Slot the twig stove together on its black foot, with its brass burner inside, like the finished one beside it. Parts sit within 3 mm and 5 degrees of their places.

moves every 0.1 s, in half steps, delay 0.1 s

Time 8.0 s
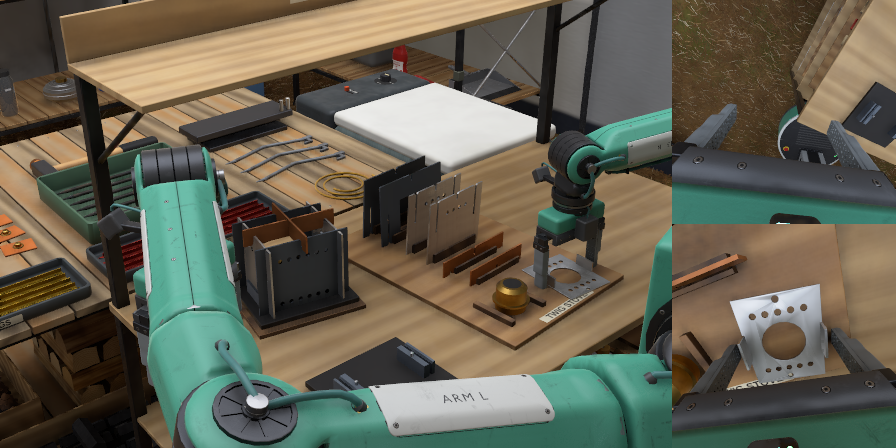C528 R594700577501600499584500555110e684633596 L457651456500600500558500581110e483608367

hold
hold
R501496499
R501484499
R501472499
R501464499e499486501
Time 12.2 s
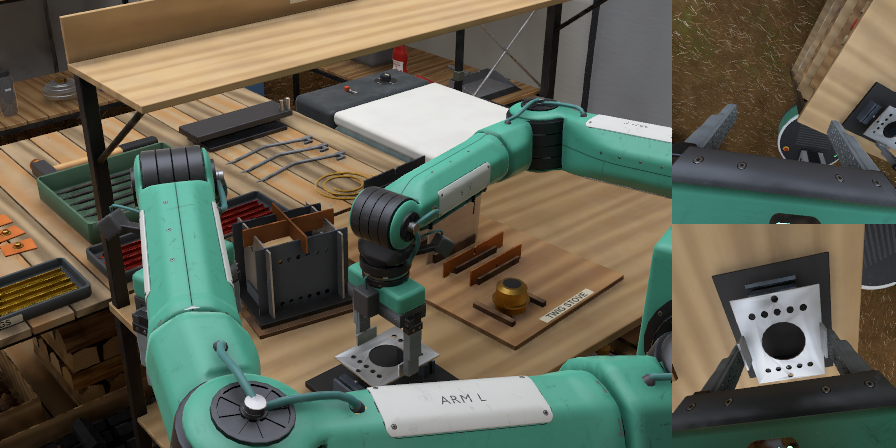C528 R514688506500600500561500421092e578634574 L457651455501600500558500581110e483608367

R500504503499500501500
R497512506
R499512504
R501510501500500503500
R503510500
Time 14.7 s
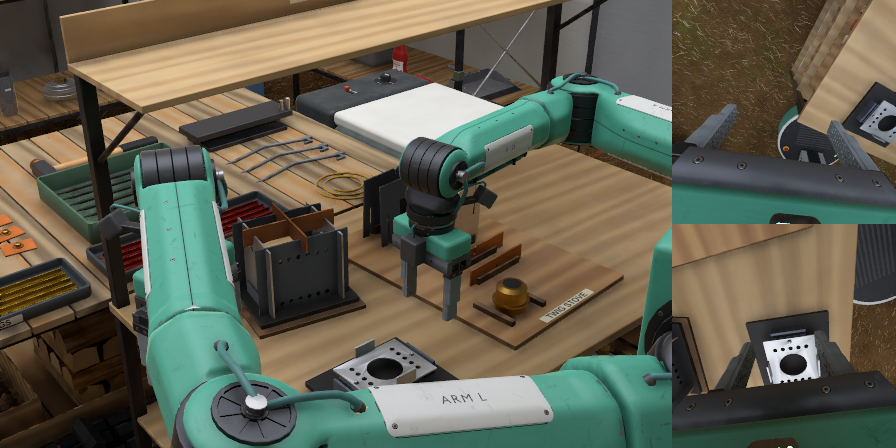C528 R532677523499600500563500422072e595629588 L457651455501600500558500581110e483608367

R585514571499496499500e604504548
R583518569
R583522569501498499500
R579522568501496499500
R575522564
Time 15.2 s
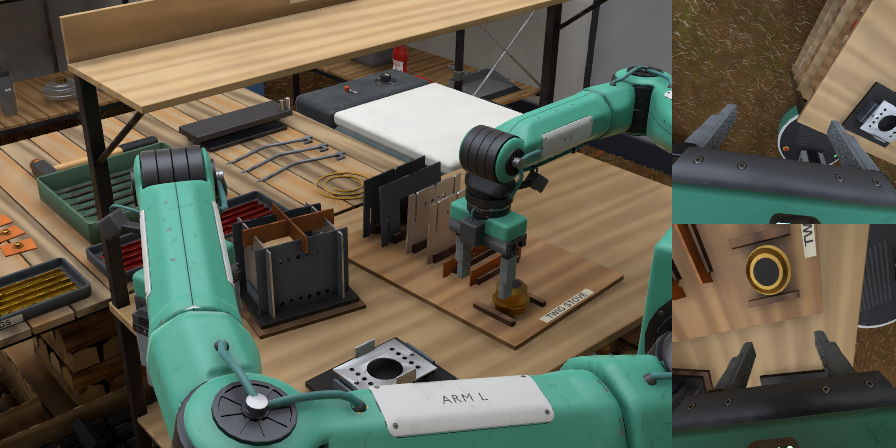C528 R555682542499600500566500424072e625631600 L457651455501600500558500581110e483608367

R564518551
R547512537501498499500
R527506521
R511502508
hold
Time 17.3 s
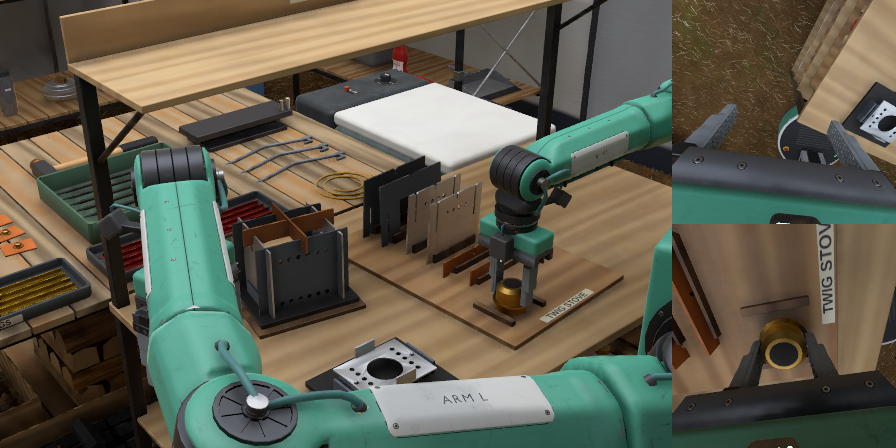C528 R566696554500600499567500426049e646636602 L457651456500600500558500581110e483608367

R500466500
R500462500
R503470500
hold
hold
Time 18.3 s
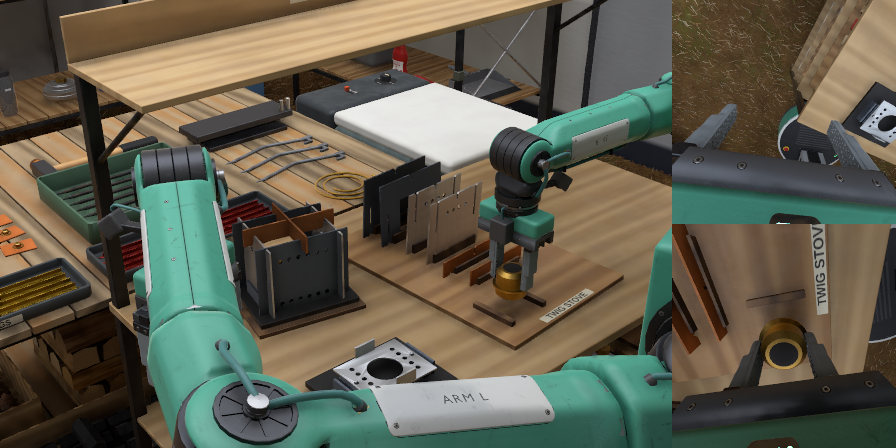C528 R565688553500600499567500426049e646633602 L457651456500600500558500581110e483608367

R447492451
R437490439e405500486
R431488433500500503500e395498476
R430488432e395494470
R430488432
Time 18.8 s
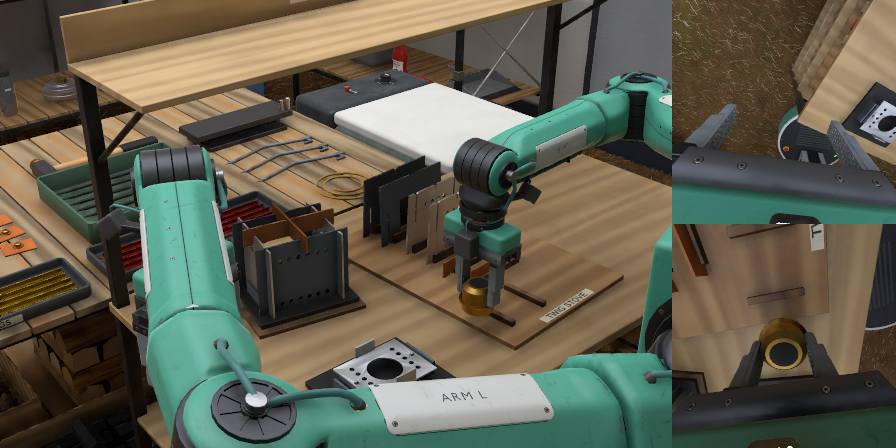C528 R548686538499600499567500426049e623633599 L457651455501600500558500581110e483607367

R428486433
R430488435
R430492432
R431496433
R431500436
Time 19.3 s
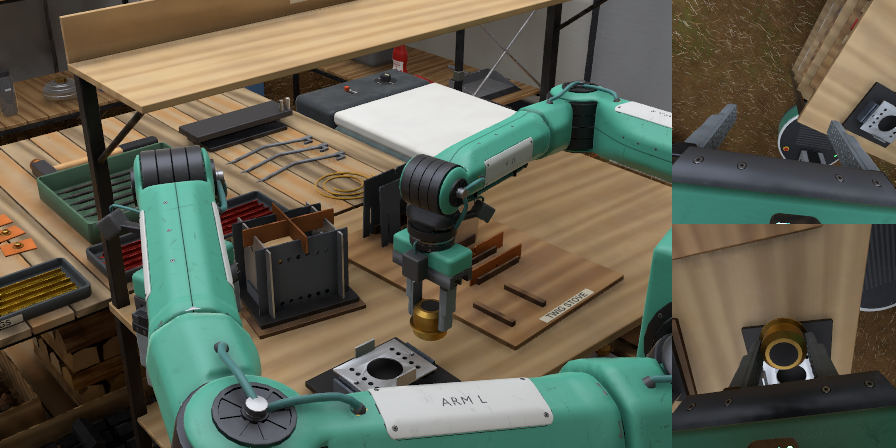C528 R528684519499600499567500426049e596632588 L457651455500600500558500581110e483608367

R435504443
R448508456
R463508469
R480506483
R494502494
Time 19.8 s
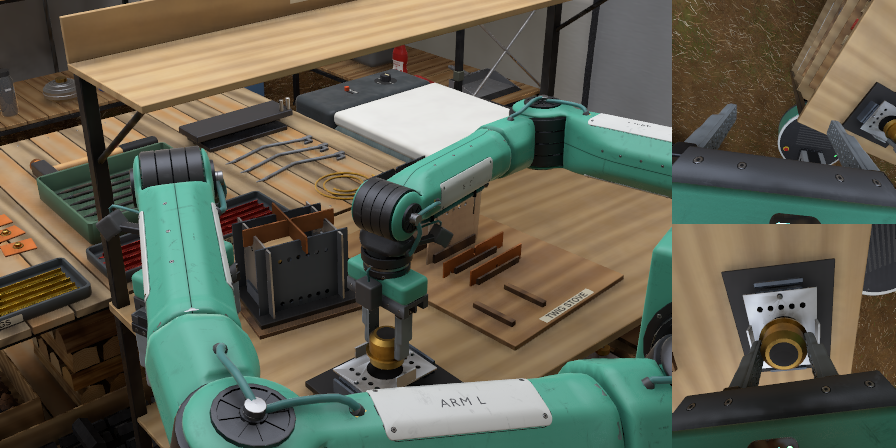C528 R513686507499600499567500426049e579633575 L457651455501600500558500581110e483608367

hold
hold
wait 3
R504498501
hold
hold
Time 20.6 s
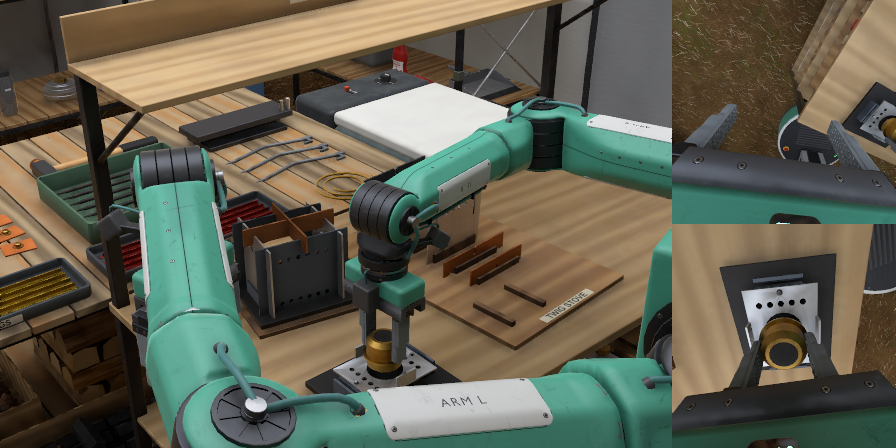C528 R513686507499600499567500426049e578634574 L457651455501600500558500581110e483608367

hold
R504502501
R504508501
R503512500
R503514500
R503514500
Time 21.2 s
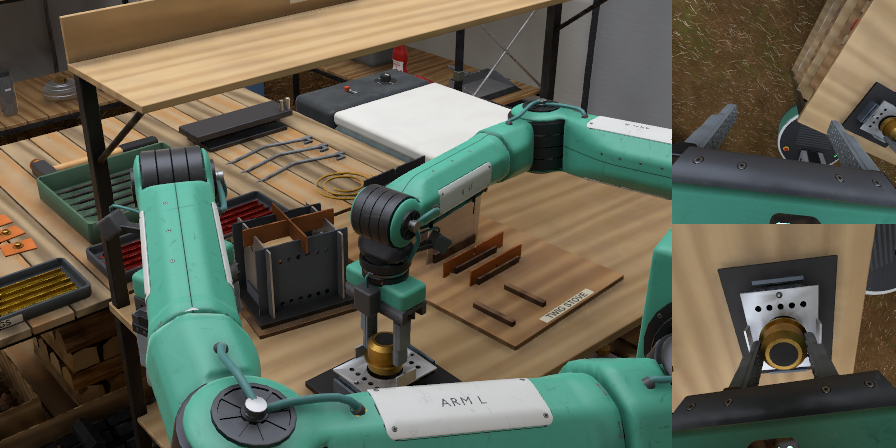C528 R513688507499600499567500426049e579635574 L457651455501600500558500581110e483608367

R503514500
R503514500
R503512500
hold
R503500500
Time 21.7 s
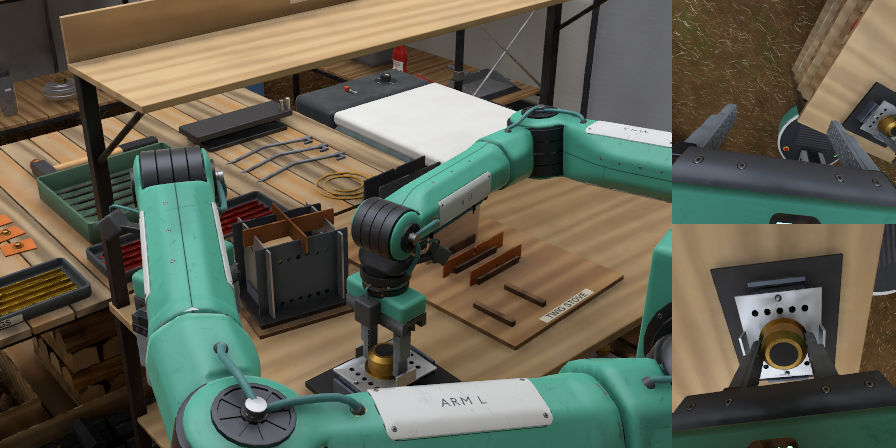C528 R513693507499600499567500426049e579637574 L457651455501600500558500581110e483608367

hold
hold
R501500501500500500510
hold
hold
hold
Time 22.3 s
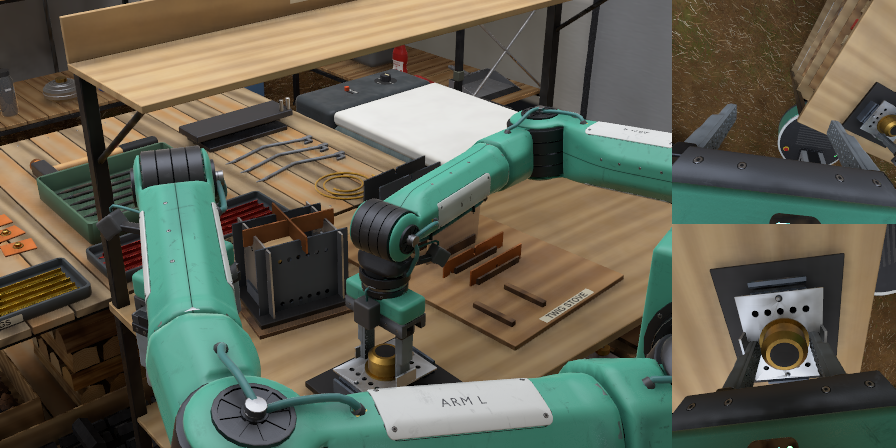C528 R513693507499600499567500426059e579637574 L457651455501600500558500581110e483608367

R503486500
R503464500
R503448500
R503446503
R506448517
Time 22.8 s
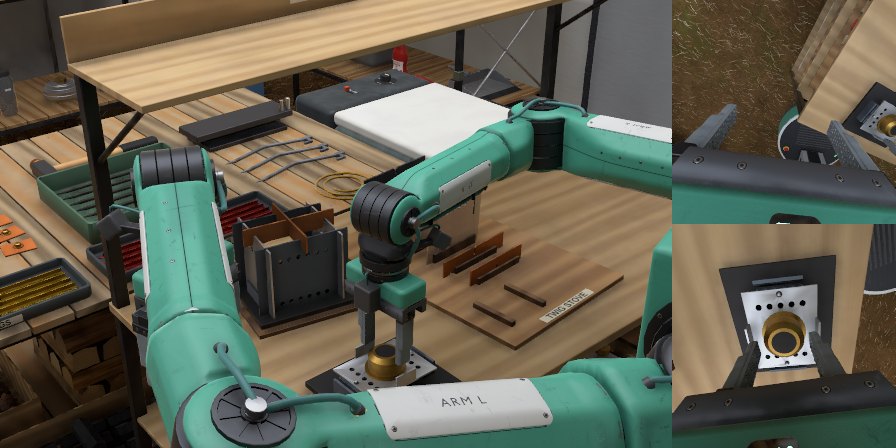C528 R513685507499600499567500426059e579634574 L457651455501600500558500581110e483608367

R510452538
R517462563500500500471
R523470586
R524480601
R526490606
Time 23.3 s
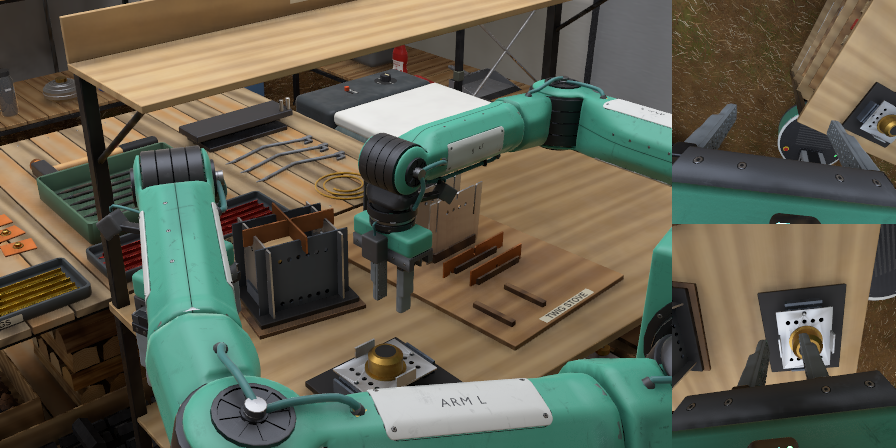C528 R517675523499600499567500426030e587628582 L457651455501600500558500581110e483608367

R527500607
R527506607
R527512604e563500533
R526518603
R526522606
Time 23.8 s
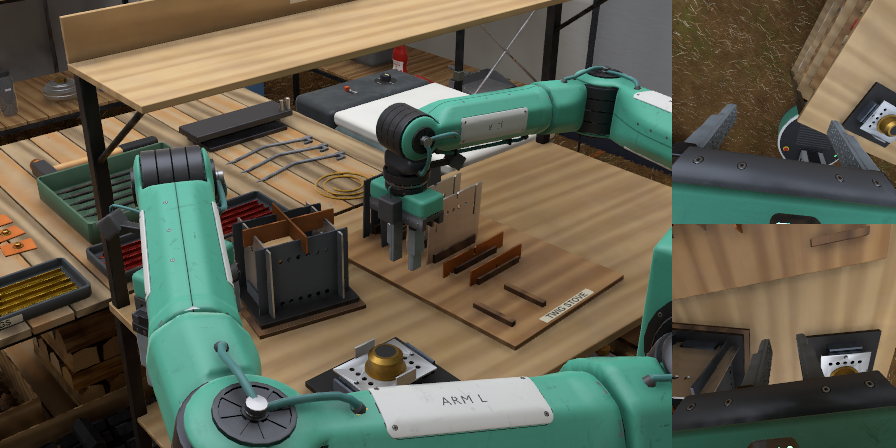C528 R523677552499600499567500426030e606628593 L457651455501600500558500581110e483608367

R526524603
R524524601
R524522596500500500500
R521518579
R516514558
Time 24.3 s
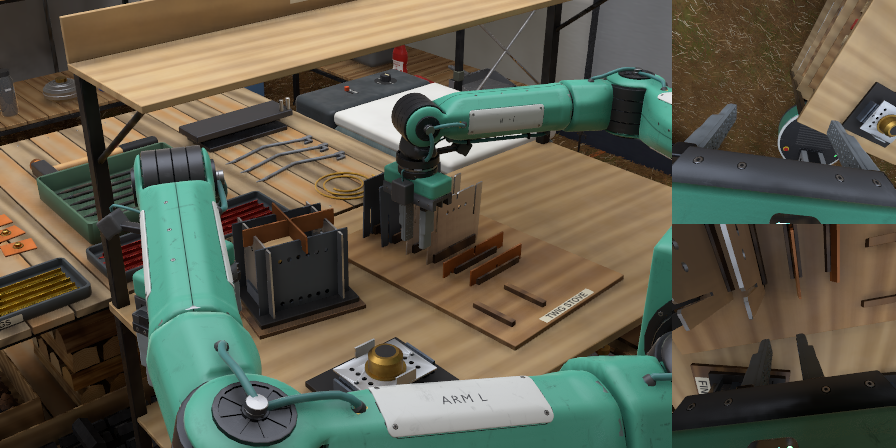C528 R530683580499600499567500426030e621631599 L457651456501600500558500581110e483608367

R509508534
hold
R501498501
hold
hold
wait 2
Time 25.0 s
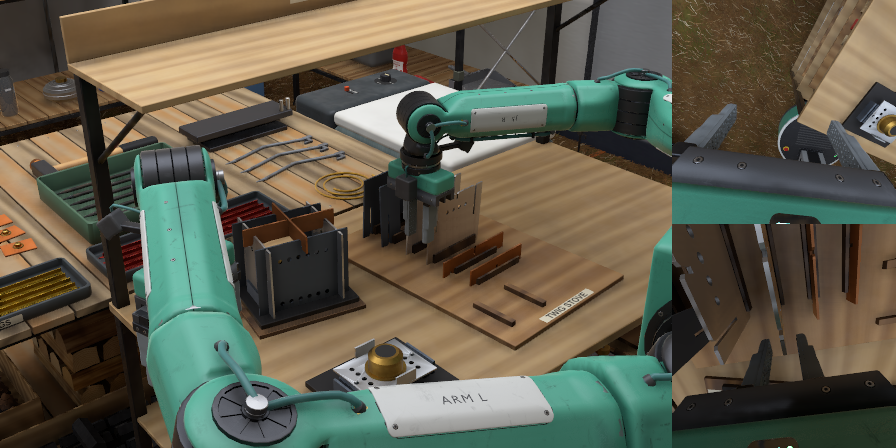C528 R531685586499600499567500426030e625632600 L457651456500600500558500581110e483608367

R500498497
hold
hold
hold
R509498506
R517498514
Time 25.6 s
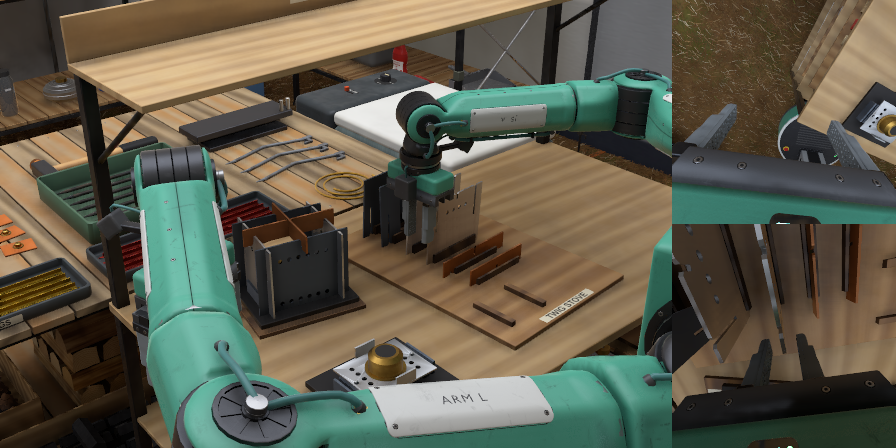C528 R531685586499600499567500426030e624632600 L457651456501600500558500581110e483608367

R533502526
R547504540
R554506547
R554506547
R546504539
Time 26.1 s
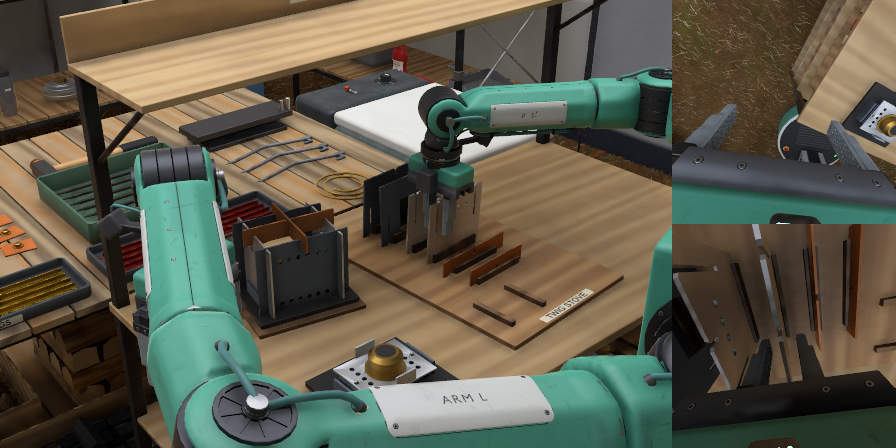C528 R542686596499600499567500426030e635633602 L457651456500600500558500581110e483608367

R531502525
R516502512
hold
hold
R501498499500500500470
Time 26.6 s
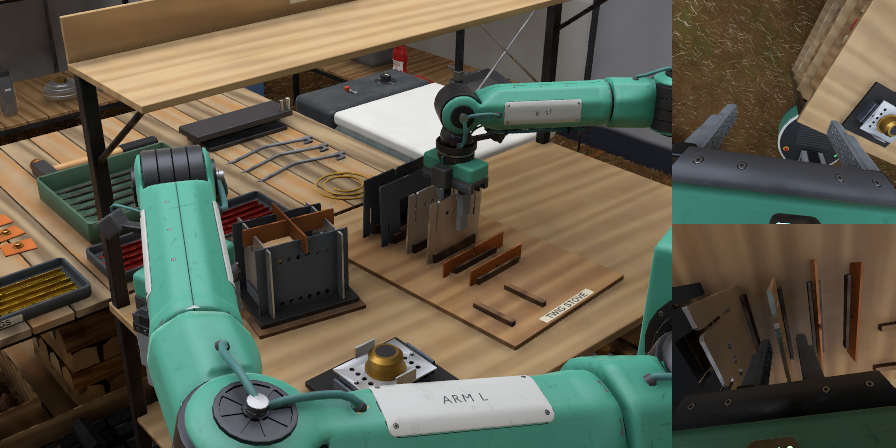C528 R547687601499600499567500426030e642633602 L457651456500600500558500581110e483608367

hold
hold
hold
R503496497
R503486497
R501472499
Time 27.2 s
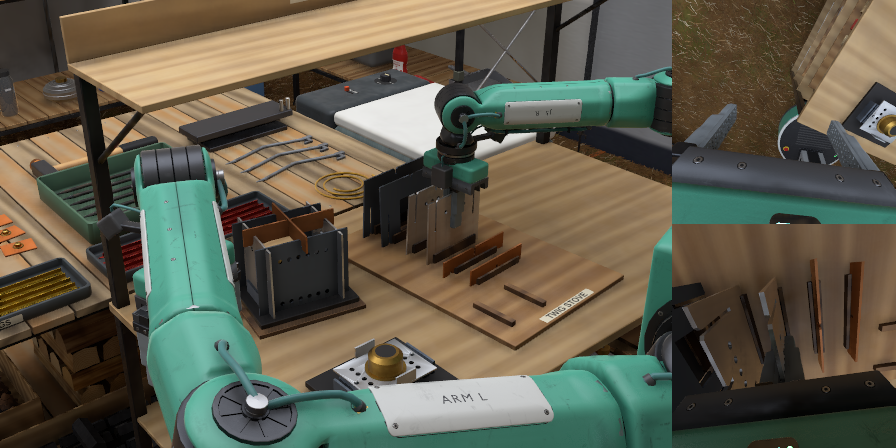C528 R547687601498600499567501426003e642633602 L457651456501600500558500581110e483608367

R501462499
R501460499e494484500
R501474499e494488500
R501488499e497492500
hold
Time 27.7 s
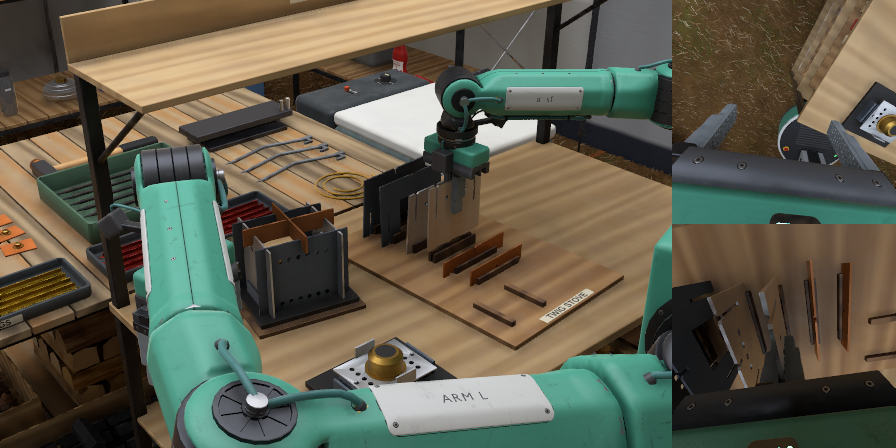C528 R548680601499600499567500426003e642630602 L457651456500600500558500581110e483608367

hold
R491490480500494500500
R480484461500486500500
R467480437500476500500
R456476421500470500500
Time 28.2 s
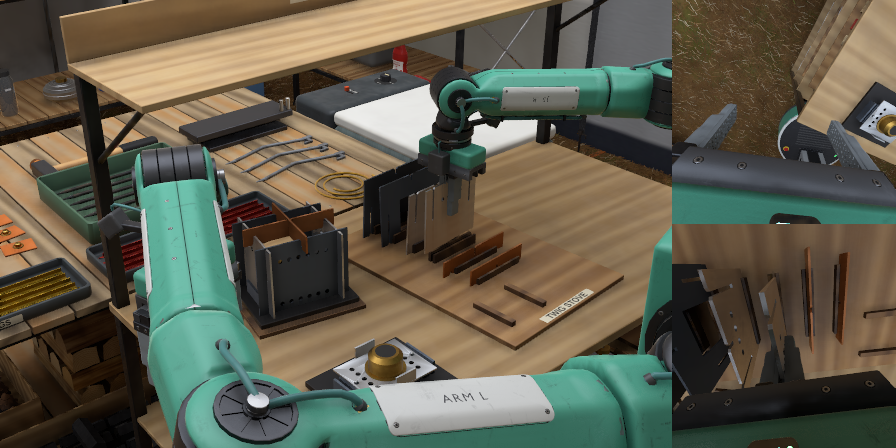C528 R544678595499600499572500431003e639629602 L457651456500600500558500581110e483608367

R453474416501466501500
R452474412501464501500
R453476410500464500500
R452476412500464500500
R452474412500464500500
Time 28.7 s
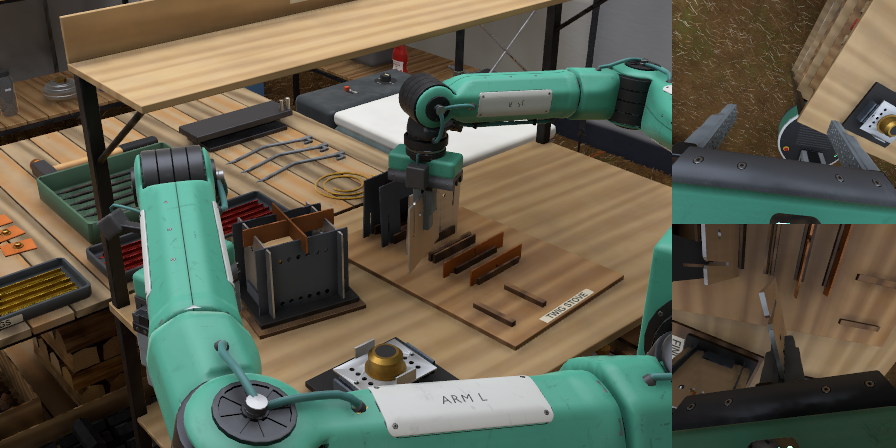C528 R531673572499600499591500459003e622627599 L457651456500600500558500581110e483608367

R452474412500464500500e425486471
R452476412499464501500e422486466
R453476410500464503500e423484462
R453478407501464501500
R453478407500464500500
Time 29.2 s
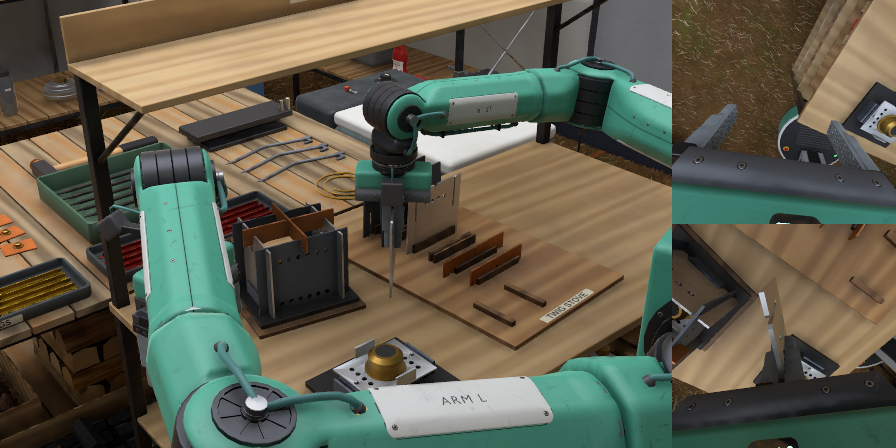C528 R517667547499600499600501493003e602624591 L457651455501600500558500581110e483608367

R456482407499464501500
R459488407500464503500
R463496409501464501500
R468506410500464500500
R475516411499464501500
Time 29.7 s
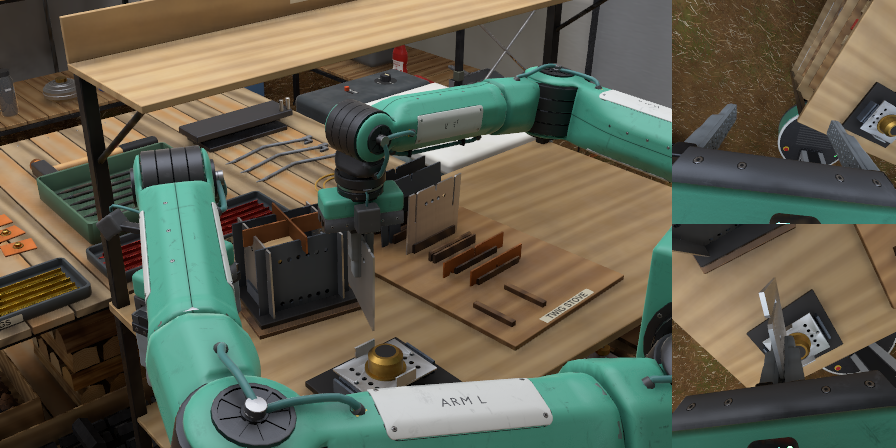C528 R504665521499600500596501528003e582622577 L457651455501600500558500581110e483608367

R483526417500464503500
R492536425500466503500
R498540434500470500500
R502536452500476500500
R504526467499484501500
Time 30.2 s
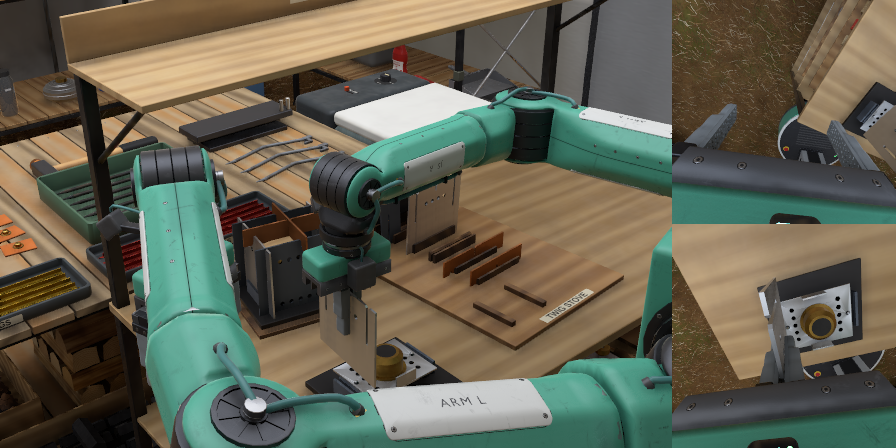C528 R500675500499600499583501556003e570626565 L457651455501600500558500581110e483608367

R505510486499492501500
R506500497
R503496500500500500500
R503496500
hold
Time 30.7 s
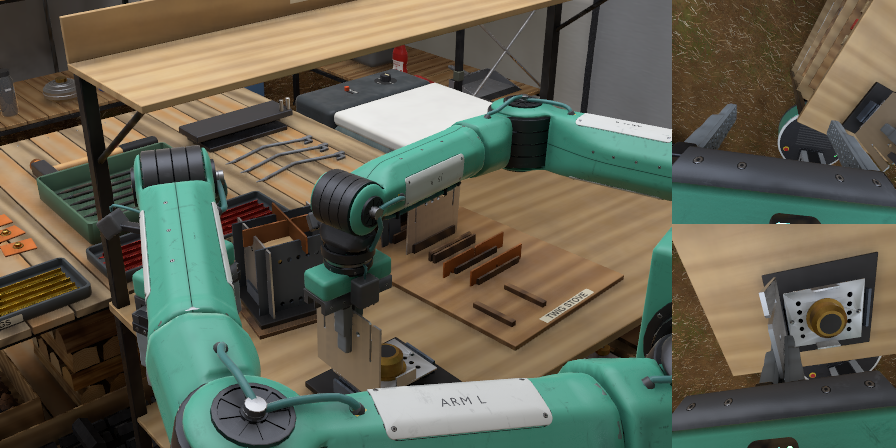C528 R500678497498600499579502561003e568628563 L457651455501600500558500581110e483608367

R507500501501500499500
R510504501
R508506500
R506506500
R503508500
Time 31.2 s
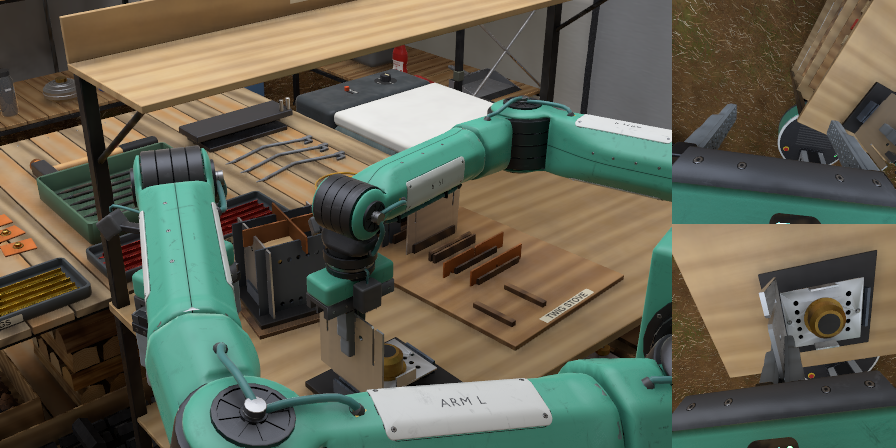C528 R501680497499600499579501561003e568629563 L457651455501600500558500581110e483608367

R503512500
R503514500
R503514500
R503514500
R503512500
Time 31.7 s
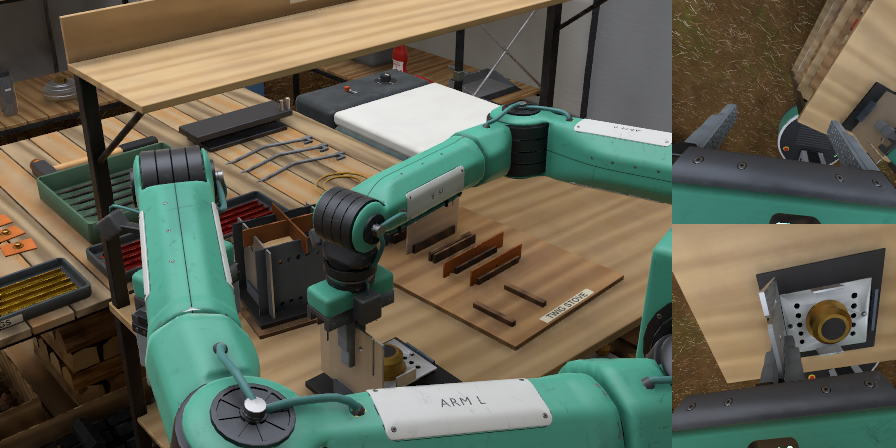C528 R501684497499600499579501561003e568631563 L457651455501600500558500581110e483608367

R503508500
R503506500500500500500
hold
hold
hold
R503500500500500500517
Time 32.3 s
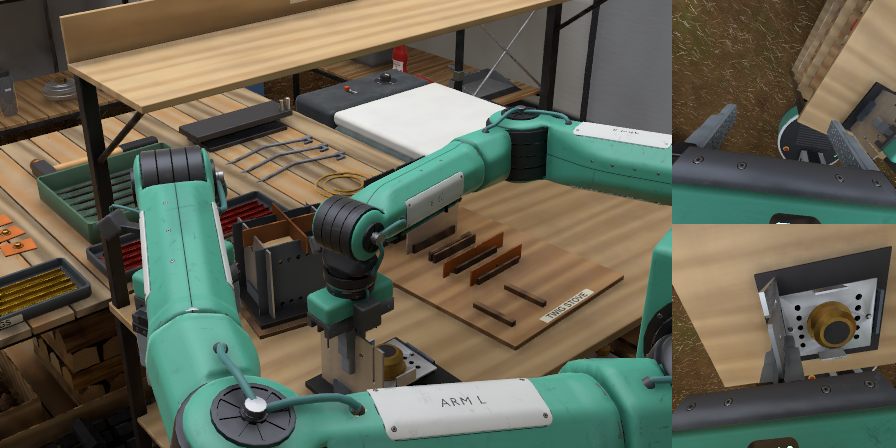C528 R501687497500600499579501561003e568633563 L457651455501600500558500581110e483608367

hold
hold
hold
R501486501
R501466501
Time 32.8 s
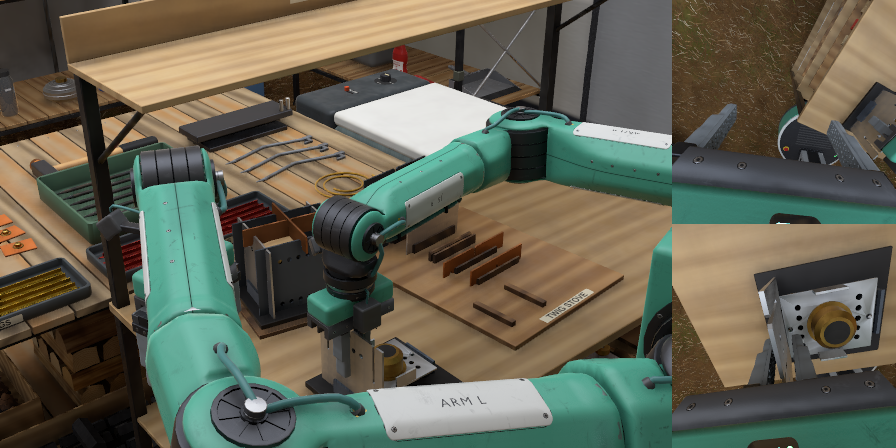C528 R501687497500600499579501561020e568633563 L457651455501600500558500581110e483608367

R503442500
R503418500
R503414503500502500500
R504430507500508500500
R509444520500516500500
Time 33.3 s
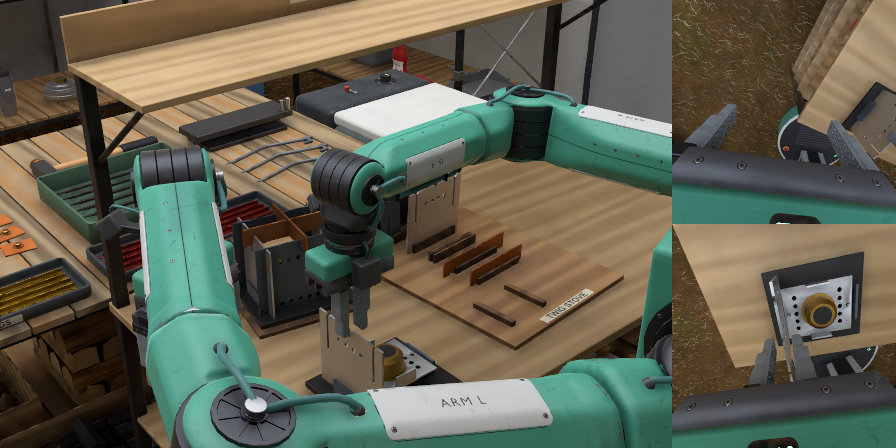C528 R501669497500600499580501560020e568624563 L457651455501600500558500581110e483608367

R515454539500524500500
R522464560500530500510
R528476577500536500500
R530486590500538500500
R528496594500536500500
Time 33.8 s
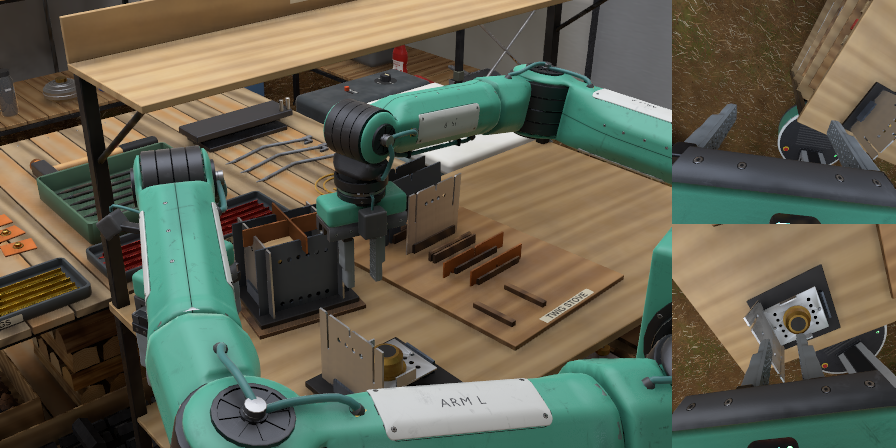C528 R506659512499600499593501536030e576619571 L457651455501600500558500581110e483608367

R527504593500536500500
R527510593501538499500
R527516593501538499500
R524522593500536500500
R521526590500536500500
